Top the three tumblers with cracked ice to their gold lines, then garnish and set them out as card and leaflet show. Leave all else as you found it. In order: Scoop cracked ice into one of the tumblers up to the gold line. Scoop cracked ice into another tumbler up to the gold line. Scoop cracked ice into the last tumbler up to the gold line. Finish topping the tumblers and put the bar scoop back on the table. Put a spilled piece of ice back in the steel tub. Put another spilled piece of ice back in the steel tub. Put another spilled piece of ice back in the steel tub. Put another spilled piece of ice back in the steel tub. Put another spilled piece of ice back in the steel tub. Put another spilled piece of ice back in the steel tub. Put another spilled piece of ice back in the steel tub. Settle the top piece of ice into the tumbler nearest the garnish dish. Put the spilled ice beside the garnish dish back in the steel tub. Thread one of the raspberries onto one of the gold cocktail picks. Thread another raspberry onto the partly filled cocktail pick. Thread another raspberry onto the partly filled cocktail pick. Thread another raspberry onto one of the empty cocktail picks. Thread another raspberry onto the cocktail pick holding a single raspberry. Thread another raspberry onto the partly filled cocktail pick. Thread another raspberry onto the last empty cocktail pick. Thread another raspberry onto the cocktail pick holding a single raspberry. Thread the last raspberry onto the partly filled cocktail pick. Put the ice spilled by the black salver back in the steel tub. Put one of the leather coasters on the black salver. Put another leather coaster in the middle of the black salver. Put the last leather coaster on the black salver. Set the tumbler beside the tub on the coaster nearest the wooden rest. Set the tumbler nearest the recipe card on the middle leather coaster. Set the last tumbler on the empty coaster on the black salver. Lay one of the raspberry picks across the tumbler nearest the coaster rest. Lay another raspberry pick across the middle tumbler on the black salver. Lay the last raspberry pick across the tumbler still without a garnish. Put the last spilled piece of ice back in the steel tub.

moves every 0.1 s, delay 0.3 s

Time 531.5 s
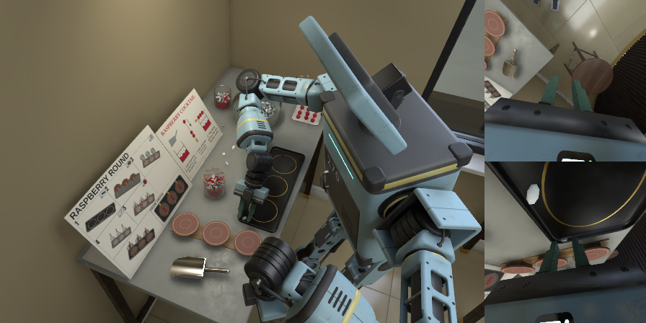C547 R503772430477584450591500459026e509699530 L512700323500600500522500402028e577665286

hold
R501500500
R502499499
R503499499
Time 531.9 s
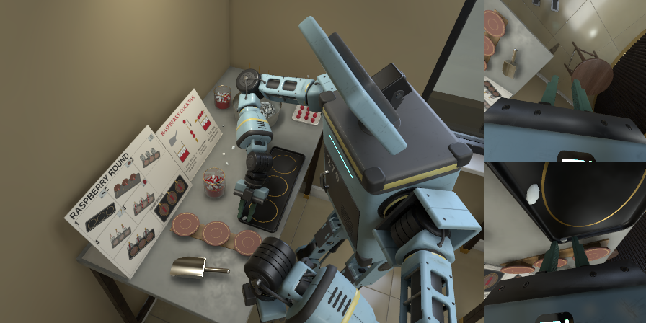C547 R503772430478584450591500459026e509699530 L512700323500600500522500402028e577665286

R503500500
R502501500
hold
hold
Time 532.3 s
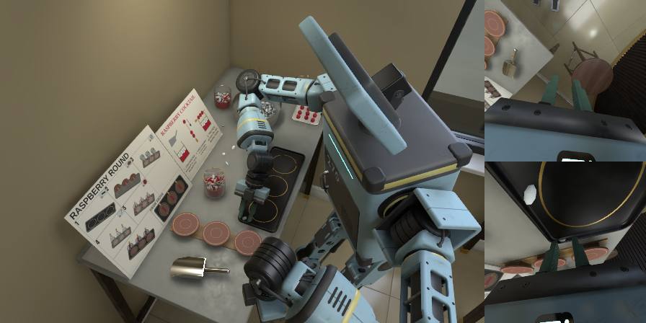C547 R504771430478584450591500459026e509699530 L512700323500600500522500402028e577665286

hold
hold
R500502500
R500503500
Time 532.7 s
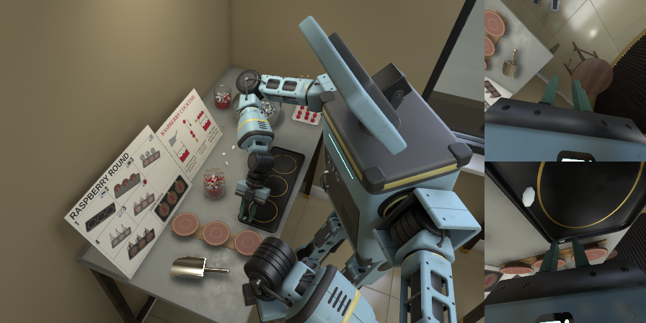C547 R505772430478584450591500459026e509699530 L512700323500600500522500402028e577665286

R500504500
R500504500
R500504500
R500503500
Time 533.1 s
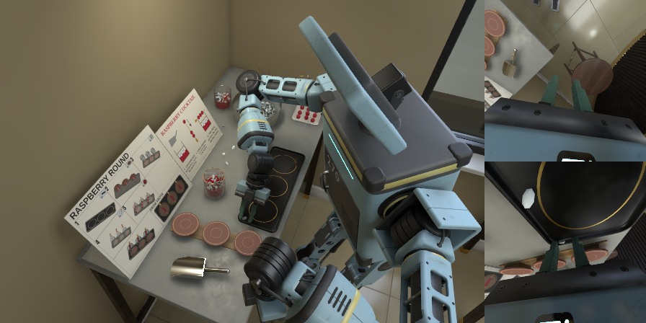C547 R505772430478584450591500459026e510700529 L512700323500600500522500402028e577665286

R500500500
hold
hold
hold
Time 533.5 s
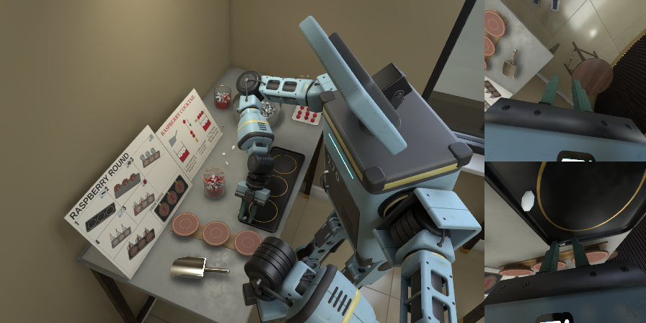C547 R505773430478583450591500459026e510700529 L512700323500600500522500402028e577665286

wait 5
R500500500500500500497
hold
R500500500500500500497
hold
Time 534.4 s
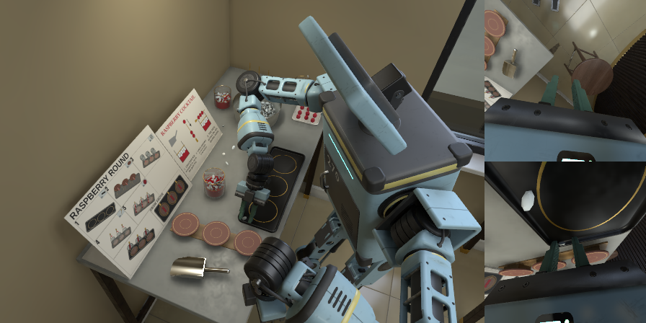C547 R505773430478584450591500459026e510700529 L512700323500600500522500402028e577665286

R500500500500500500497
hold
R500500500500500500497
hold
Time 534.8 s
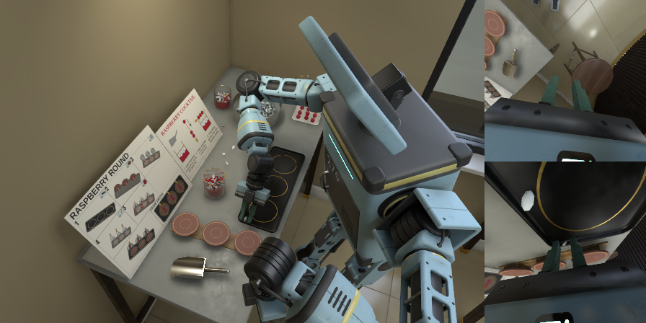C547 R505773430478584450591500459017e510700529 L512700323500600500522500402028e577665286

R500500500500500500497
hold
R500500500500500500497
hold
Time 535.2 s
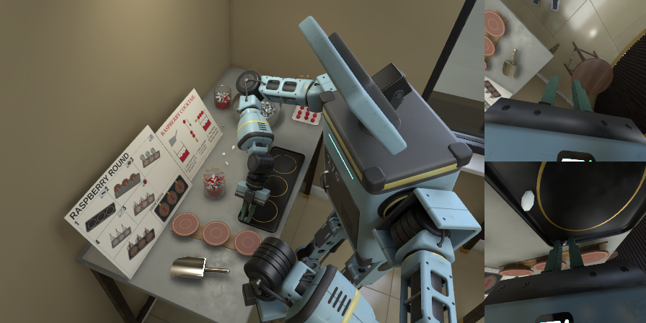C547 R505773430478584450591500459012e510700529 L512700323500600500522500402028e577665286

hold
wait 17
R500495500
R500489501
R499483506501501500500
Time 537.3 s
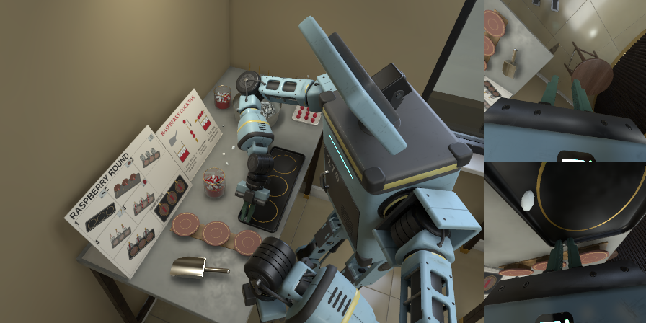C547 R505773430478584450591500459010e510700529 L512700323500600500522500402028e577665286

R498479513502504499500
R496482527503508498500
R493487541504512498500
R493490550504515497500
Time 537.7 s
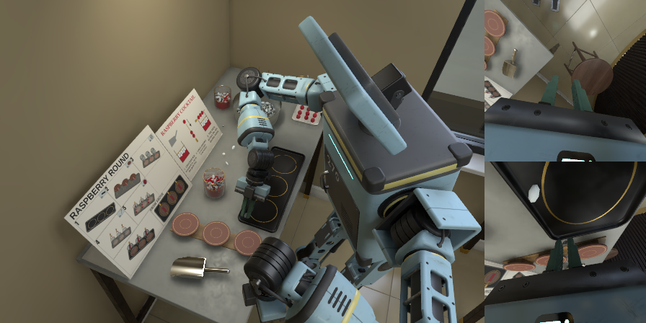C547 R504769431477584451591500458010e510698531 L512700323500600500522500402028e577665286

R493491554505517496500
R494491555505518496500
R495491554505518495500
R495491553504518495500
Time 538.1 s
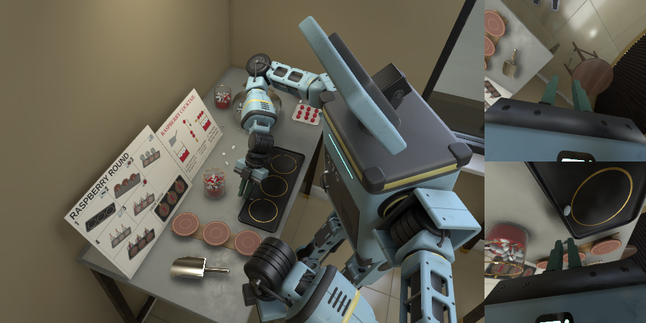C547 R501762451472588461580500441010e518691543 L512700323500600500522500402028e577665286

R496491553504517495500
R498491553504517494500
R499490553504518494500
R501491553503518494500
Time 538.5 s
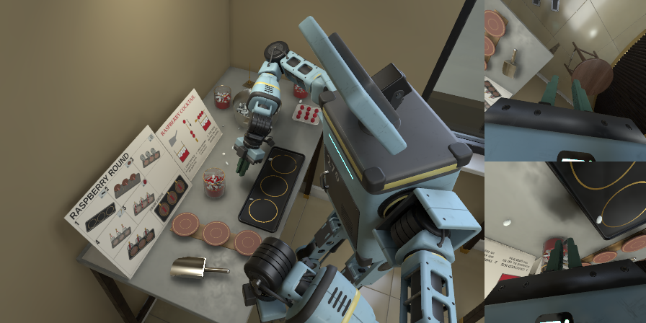C547 R499758475470592476561499421010e535686557 L512700323500600500522500402028e577665286

R503491554503517494500
R504491554503517494500e539499509
R506492553502517494500e538502507
R508493553501517493500e537502505
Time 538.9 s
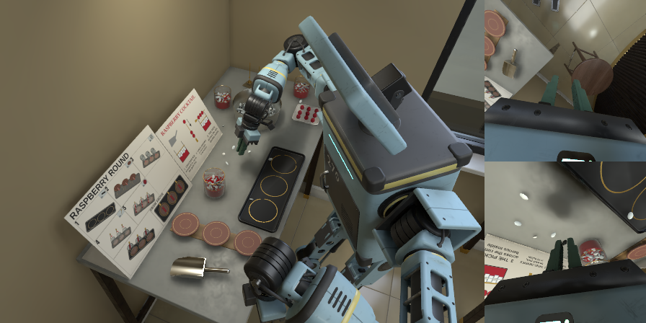C547 R499753499473596488538499407010e554684566 L512700323500600500522500402028e577665286

R510492553501517494500e536501503
R513496554501517493500e532502501
R514496553500517493500e528503499
R515497552500517494500
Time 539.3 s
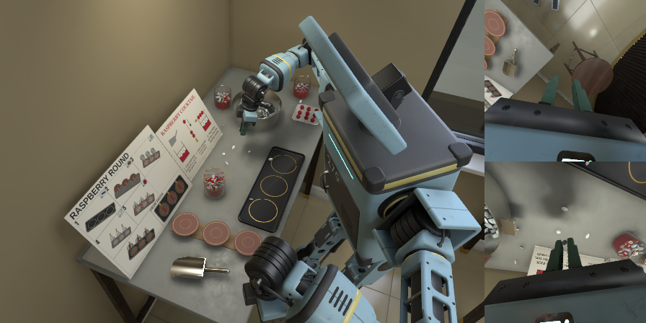C547 R502749523481598497512499401010e572684569 L512699323500600500522500402028e577665286

R518500551500517494500
R519503549499518494500
R519507545499517493500e515502498
R516513536499514494500
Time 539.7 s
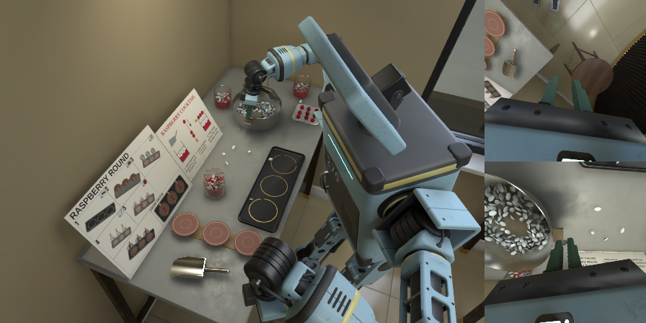C547 R508748547490600501486499401010e585684569 L512700323500600500522500402028e577665286

R512519526499510496500
R507524515500506498500
R502526505
R500521501
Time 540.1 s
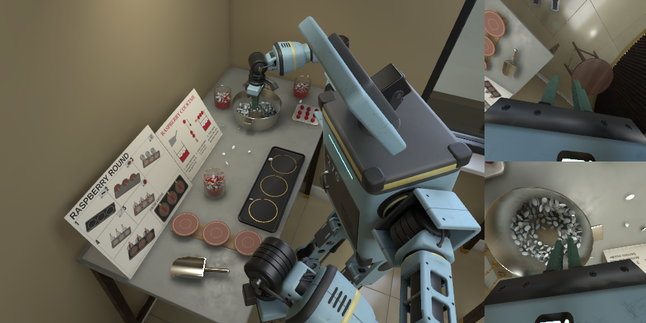C547 R516752565499600500463499407010e592684568 L512700323500600500522500402028e577665286

R500514500
R500507500
hold
hold
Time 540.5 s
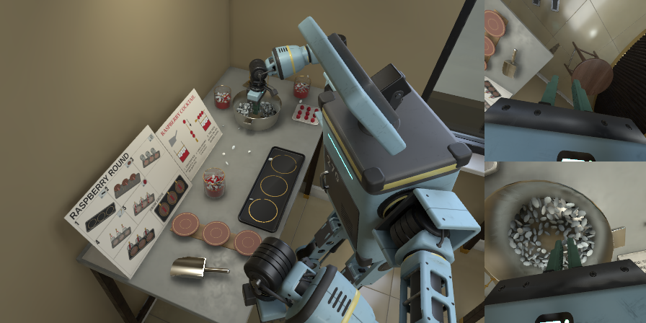C547 R517762567500600500460500408010e590684569 L512700323500600500522500402028e577665286

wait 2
R500499500500500500514
hold
R500500500
hold
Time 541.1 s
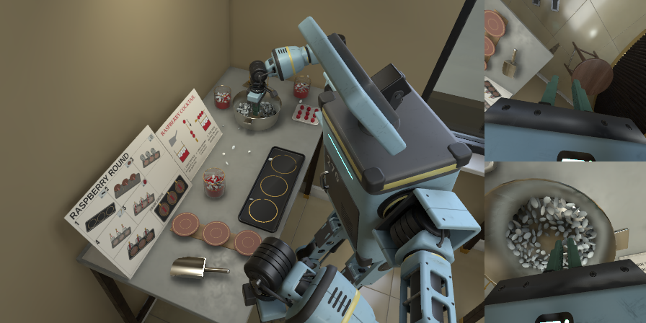C547 R517763567500600500460500408010e590684569 L512700323500600500522500402028e577665286

hold
hold
hold
hold
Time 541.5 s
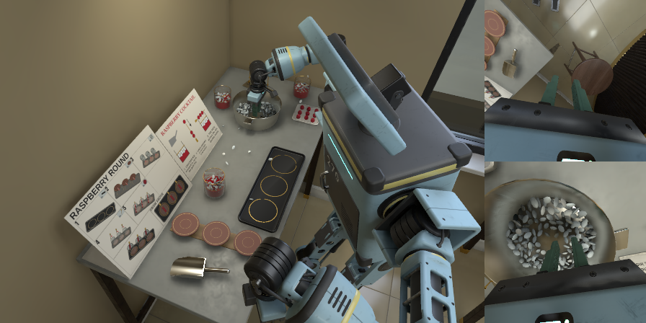C547 R517763567500600500460500408024e590684569 L512700323500600500522500402028e577665286

hold
hold
hold
R500493500e503502500
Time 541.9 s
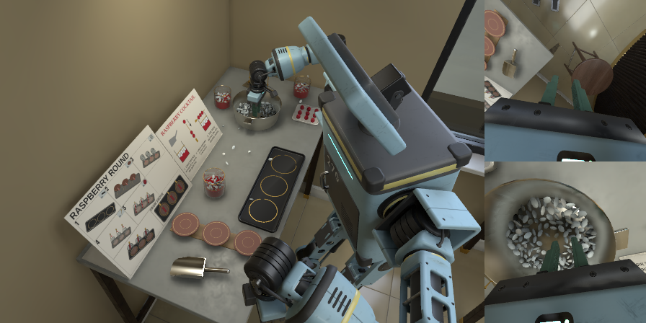C547 R517763567500600500460500408024e590684569 L512700323500600500522500402028e577665286

R500484499e506503499
R500474495e507500499
R500470489e505499499
R499474476e502498500
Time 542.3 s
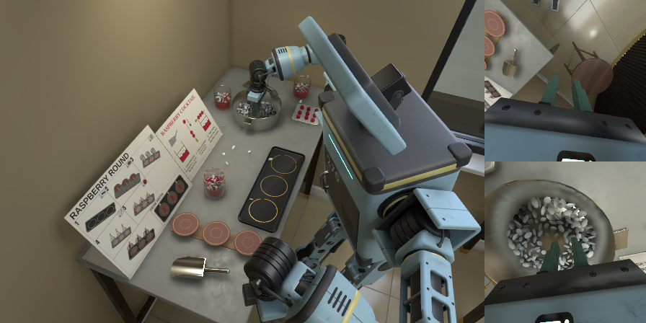C547 R517762567500600500460500408024e590684569 L512700323500600500522500402028e577665286

R499485463e497498501
R497491455e489500501
R497496452500500499503e484500502
R497499450e479501502
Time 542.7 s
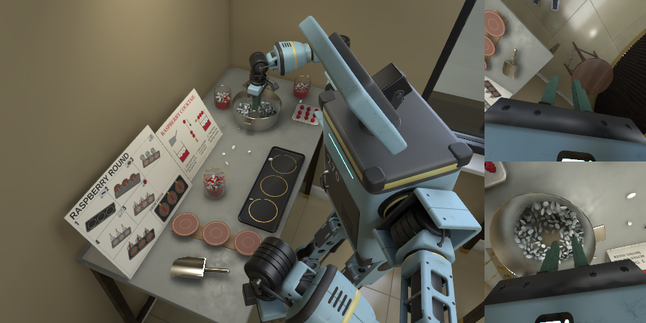C547 R517751562500600500460500408024e593684568 L512700323500600500522500402028e577665286

R497499449
R498502450
R498502450500500500500
R497503450
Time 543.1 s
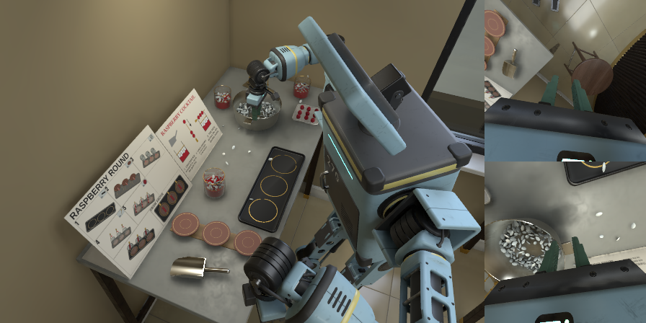C547 R516748540500600500460500408027e586684569 L512700323500600500522500402028e577665286

R497504450
R497506450
R497506450500500500500
R497507451
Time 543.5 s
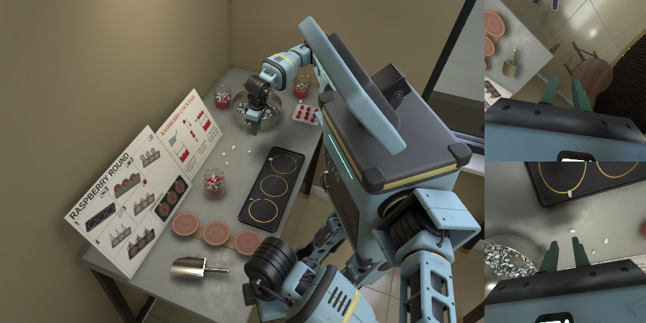C547 R515749518500600500460500408027e571683569 L512700323500600500522500402028e577665286

R497508451500500500500e442499475
R497510451500500500500
R496510451
R498512451500500500500
